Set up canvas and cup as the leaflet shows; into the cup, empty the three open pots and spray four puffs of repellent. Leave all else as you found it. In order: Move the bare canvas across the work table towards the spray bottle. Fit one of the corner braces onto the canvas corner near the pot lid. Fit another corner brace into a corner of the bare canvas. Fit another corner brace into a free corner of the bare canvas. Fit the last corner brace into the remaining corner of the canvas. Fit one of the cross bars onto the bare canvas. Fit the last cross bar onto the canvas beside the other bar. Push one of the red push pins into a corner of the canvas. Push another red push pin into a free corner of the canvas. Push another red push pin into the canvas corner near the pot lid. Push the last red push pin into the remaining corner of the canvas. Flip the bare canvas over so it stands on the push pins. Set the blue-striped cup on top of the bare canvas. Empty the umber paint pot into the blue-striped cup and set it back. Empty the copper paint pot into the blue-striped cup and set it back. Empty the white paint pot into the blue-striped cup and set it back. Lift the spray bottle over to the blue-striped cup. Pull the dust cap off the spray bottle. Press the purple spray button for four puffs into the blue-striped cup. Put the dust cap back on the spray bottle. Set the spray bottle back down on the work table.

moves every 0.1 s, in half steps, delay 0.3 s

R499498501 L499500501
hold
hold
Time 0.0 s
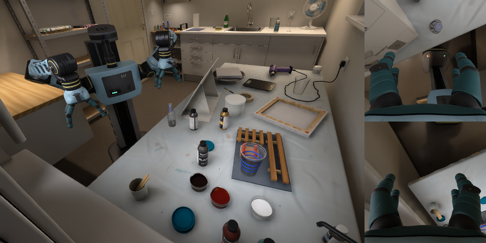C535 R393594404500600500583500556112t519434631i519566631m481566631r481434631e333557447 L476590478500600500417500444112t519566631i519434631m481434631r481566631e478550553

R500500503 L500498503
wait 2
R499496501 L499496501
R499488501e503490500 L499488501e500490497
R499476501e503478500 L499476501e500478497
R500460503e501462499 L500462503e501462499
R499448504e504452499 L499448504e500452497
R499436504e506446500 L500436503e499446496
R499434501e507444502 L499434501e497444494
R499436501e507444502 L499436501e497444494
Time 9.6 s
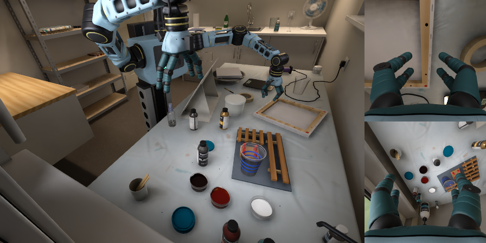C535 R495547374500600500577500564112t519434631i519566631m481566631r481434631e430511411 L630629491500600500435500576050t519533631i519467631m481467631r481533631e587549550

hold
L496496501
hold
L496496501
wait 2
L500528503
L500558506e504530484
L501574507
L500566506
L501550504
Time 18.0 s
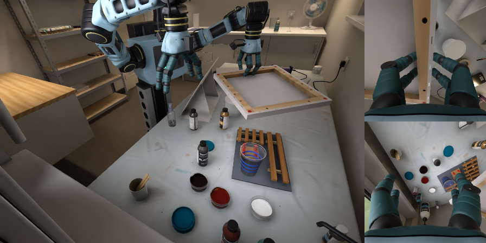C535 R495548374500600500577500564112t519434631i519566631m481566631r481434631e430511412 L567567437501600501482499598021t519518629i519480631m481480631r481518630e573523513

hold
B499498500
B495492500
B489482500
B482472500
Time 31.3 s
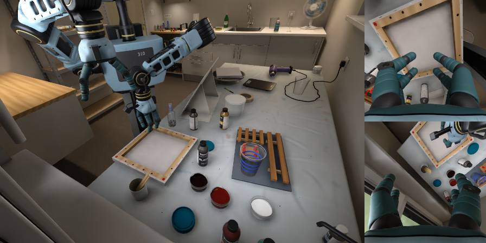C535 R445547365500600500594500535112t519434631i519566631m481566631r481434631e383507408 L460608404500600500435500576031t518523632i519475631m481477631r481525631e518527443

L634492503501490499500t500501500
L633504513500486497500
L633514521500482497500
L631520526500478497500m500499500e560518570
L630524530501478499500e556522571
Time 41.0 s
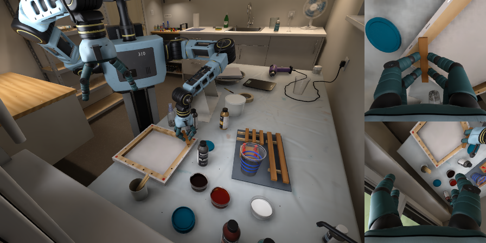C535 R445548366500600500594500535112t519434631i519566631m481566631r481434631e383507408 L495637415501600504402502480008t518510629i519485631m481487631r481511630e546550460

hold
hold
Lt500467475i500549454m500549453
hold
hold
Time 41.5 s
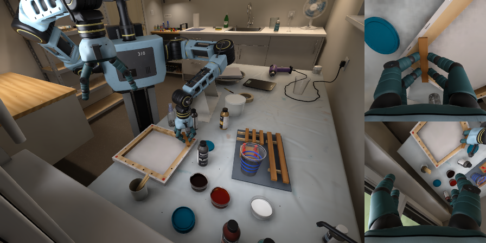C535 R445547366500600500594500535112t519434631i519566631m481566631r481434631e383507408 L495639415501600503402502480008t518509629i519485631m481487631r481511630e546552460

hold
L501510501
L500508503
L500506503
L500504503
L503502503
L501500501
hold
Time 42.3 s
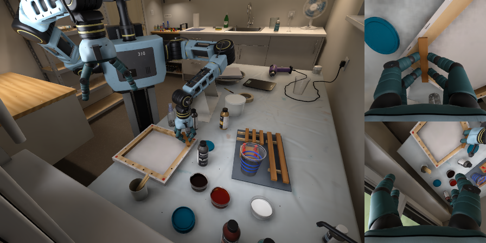C535 R445548366500600500594500535112t519434631i519566631m481566631r481434631e383507408 L495639415501600503402502480008t518509629i519485631m481487631r481511630e546552460

L499498499
hold
L499498501
L496496504
L496498504
L497502503
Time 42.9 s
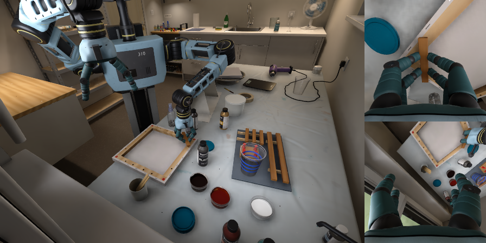C535 R445547366500600500594500535112t519434631i519566631m481566631r481434631e383507408 L495638415501600503402502480008t518509629i519485631m481487631r481511630e546552460

L499506501
L499508501
L499508501
hold
L501504501
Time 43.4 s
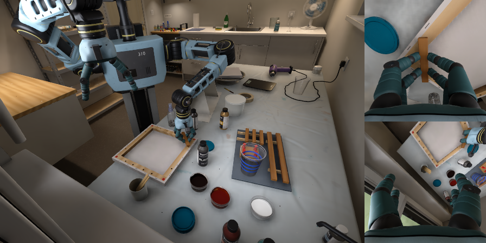C535 R445547366500600500594500535112t519434631i519566631m481566631r481434631e383507408 L495639415501600503402502480008t518509629i519485631m481487631r481511630e546552460

L500502503
L499502504
L500500506
L503498506
L503500506
L501498504
L501498501
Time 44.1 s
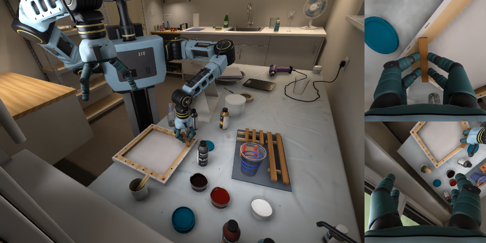C535 R445548366500600500594500535112t519434631i519566631m481566631r481434631e383507408 L495639415501600503402502480008t518509629i519485631m481487631r481511630e546552460

L501500501
L501502501
L500504503
L499506501
L499506501
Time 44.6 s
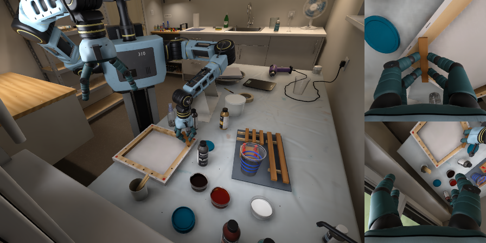C535 R445547366500600500594500535112t519434631i519566631m481566631r481434631e383507408 L496638415501600503402502480008t518509629i519485631m481487631r481511630e547552460

L499506501
L500506503
L500506503501500501500
L500508503503500503500
L499510501506500503500
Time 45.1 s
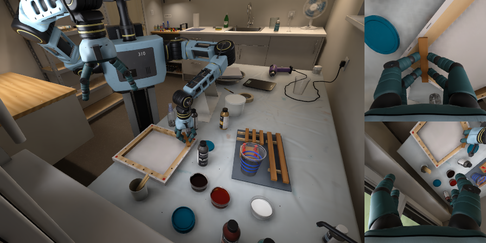C535 R445547366500600500594500535112t519434631i519566631m481566631r481434631e383507408 L496640415501600504402502480008t518509629i519485631m481487631r481511630e546552460

L499512501506498503500
L500514503506500503500
L500516503506500503500
L500516503504500499500
L499514504501498496500
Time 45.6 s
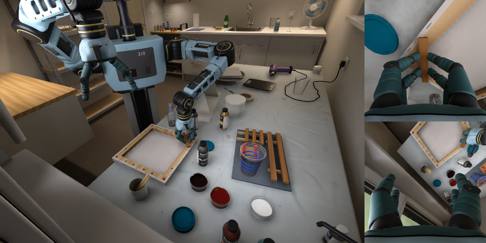C535 R445547366500600500594500535112t519434631i519566631m481566631r481434631e383507408 L496641416500600506402501480008t518509629i519485631m481487631r481511630e546553460

L499510504499498490500
L500510506496498490500
L501508504494498489500
L501508504492498489500
L501508504493500490500
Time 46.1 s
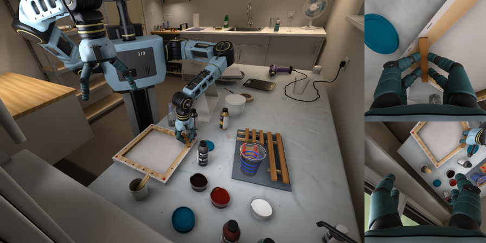C535 R445548366500600500594500535112t519434631i519566631m481566631r481434631e383507408 L496641416503600506402504479008t518510629i519486630m481487631r481511630e545553459

hold
L503508503500502500500
L501500501501500501500
hold
hold
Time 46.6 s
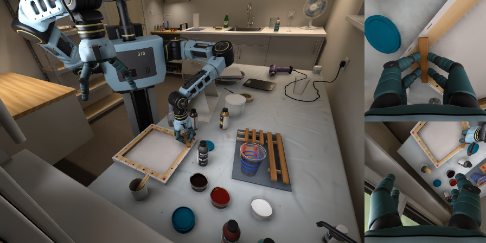C535 R445547366500600500594500535112t519434631i519566631m481566631r481434631e383507408 L496641416510599501403510479008t518510629i519485631m481487631r481511630e544553457

hold
hold
L499496501
L499494501
L499490501
L499488501
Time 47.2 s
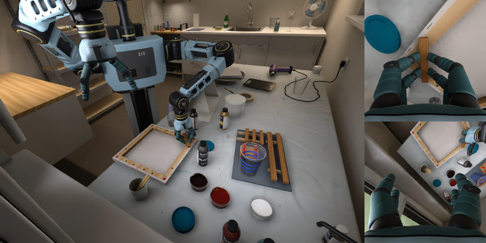C535 R445547366500600500594500535112t519434631i519566631m481566631r481434631e383507408 L496641416509600502403509479008t518510629i519485631m481486631r481511630e544553457

hold
hold
hold
hold
L499504501t500481490i500531482m500531481r500471482
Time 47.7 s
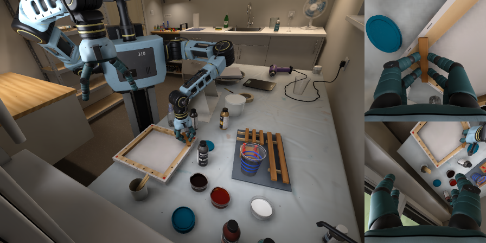C535 R445547366500600500594500535112t519434631i519566631m481566631r481434631e383507408 L496640416509600502403509479008t518510629i519485631m481486631r481511630e545552458

L499508501t500501500i500500499m500501500r500501500
Lt500502500i500498500m500498500r500502500
Lt500504500i500496500m500496500r500504500
L500500503t500506500i500495499m500495499r500506500
L500496503t500508501i500495499m500495499r500507500
L500480503i500498500m500497500r500506501
L501456501
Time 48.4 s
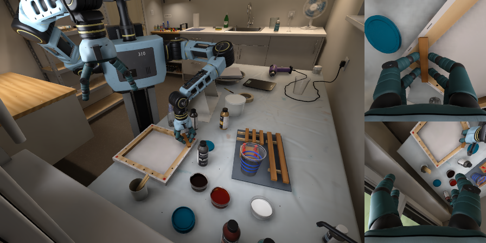C535 R445547366500600500594500535112t519434631i519566631m481566631r481434631e383507408 L496641416509600502403510479015t518513629i519482631m481483631r481514630e544553457

L511428503t500502501i500501501
L528410503499504501500
L561418505499510501500e536460563
L590438504500516503500
L614462506501522504500
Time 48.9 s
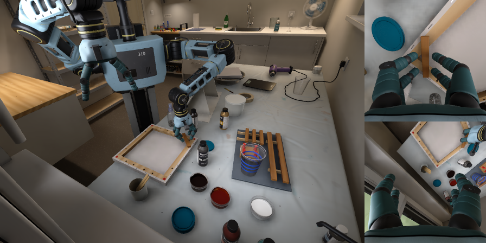C535 R445548366500600500594500535112t519434631i519566631m481566631r481434631e383507408 L497633416509600502403509479026t518521631i519478631m481479631r481521631e547548461

L623478506501526504500
L627488504501530504500
L627494504500532503500
L627498502500534503500e516506560
L627502504500534503500
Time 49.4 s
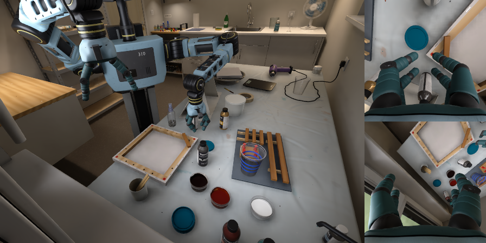C535 R445547366500600500594500535112t519434631i519566631m481566631r481434631e383507408 L514623416506600500401506490026t518521631i519479631m481479631r481521631e554546475

L627502504500534503500
L627502507500532503500
L627502510499528501500
L624502513500522500500
L612502514500518500500
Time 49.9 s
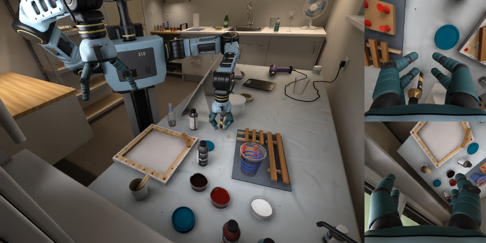C535 R445547366500600500594500535112t519434631i519566631m481566631r481434631e383507408 L541623416503600499401503513026t518521631i519479631m481479631r481521631e558548488

L597500514500516500500e500500503
L575500511500512500500
L554498506499508499500
L530498505
hold
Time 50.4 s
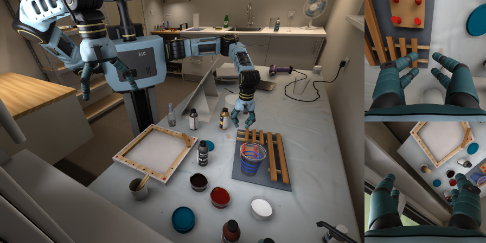C535 R445547366500600500594500535112t519434631i519566631m481566631r481434631e383507408 L566623418500600499404501529026t518521631i519479631m481479631r481521631e559550493

hold
hold
hold
L496514501
L493532501
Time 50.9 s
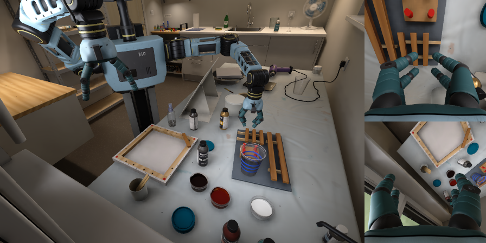C535 R445547366500600500594500535112t519434631i519566631m481566631r481434631e383507408 L573623419501600498405501533026t518521631i519479631m481479631r481521631e559550493

L490558501
L489574500
L490568501500502500500
L493550501
L496530501
L499520501
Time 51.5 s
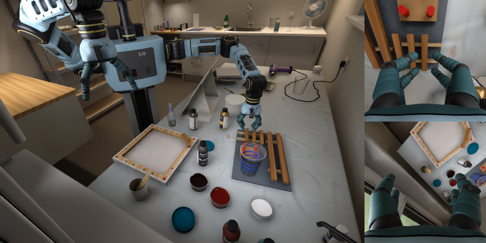C535 R445547366500600500594500535112t519434631i519566631m481566631r481434631e383507408 L572631419501600499405501532026t518521631i519479631m481479631r481521631e559552491

L499516501
L499510501
hold
hold
hold
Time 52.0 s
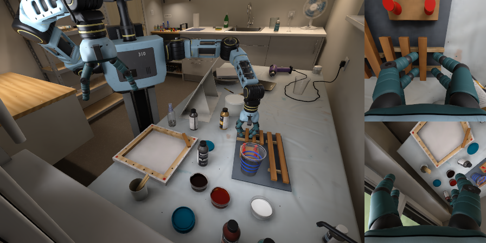C535 R445547366500600500594500535112t519434631i519566631m481566631r481434631e383507408 L572640419501600499406501533026t518521631i519479631m481479631r481521631e558554489

Lt500495500i500505500m500505500r500496500
hold
Lt500495500i500505500m500505500r500495500
Lt500495500i500505500m500505500r500495500
Lt500495500i500505500m500505500r500496500
Lt500495500i500505500m500505500r500496500
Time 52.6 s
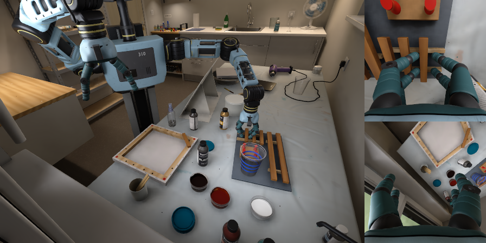C535 R445547366500600500594500535112t519434631i519566631m481566631r481434631e383507408 L572640419501600499406501533019t518517631i519482631m481482631r481518631e558554489

Lt500493497i500511496m500510496r500490496
L499500501t500479488i500533480m500532481r500468481
Lt500467477i500547459m500546460r500454461
Lt500465473i500549451m500548453r500452454
Lt500466475i500549452r500453455
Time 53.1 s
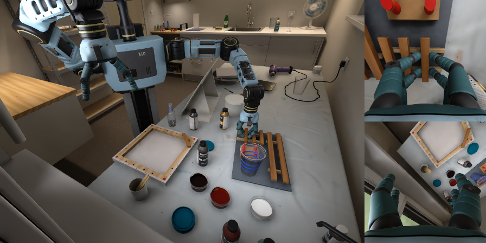C535 R445547366500600500594500535112t519434631i519566631m481566631r481434631e383507408 L572640419501600499406501533011t518513631i519486632m481486631r481514631e558554489

L496498501
Lr500454456
hold
hold
R489500506500494500500 L499476501
R479500510500486500500 L496452501
